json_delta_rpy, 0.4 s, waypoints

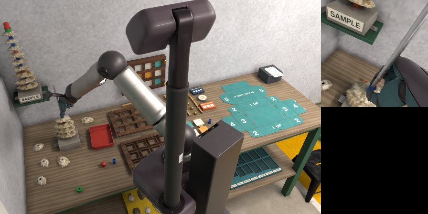R 704 177 206, 11 29 -95, 94 -34 0, 2, tips 16 37 123, 16 61 125, 7 45 63, -10 43 56, -22 42 51. Base. Camera -425 540 1152, 57 -52 -64, -67 -74 1

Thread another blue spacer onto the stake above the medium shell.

{"arm": {"position": {"x": 0.1, "y": 0.0, "z": -1.6}, "rotation": {"roll": -0.1, "pitch": 0.0, "yaw": 0.0}, "grip": 0.00, "thumb": {"thumb_x": 0.5, "thumb_y": 2.5, "thumb_z": -1.0}, "index": {"index_x": 0.0, "index_y": -2.5, "index_z": -1.0}, "middle": {"middle_x": 0.0, "middle_y": -0.7, "middle_z": -0.3}, "ring": {"ring_x": -0.5, "ring_y": -0.5, "ring_z": 0.6}, "little": {"little_x": 0.7, "little_y": -0.8, "little_z": 0.6}}}
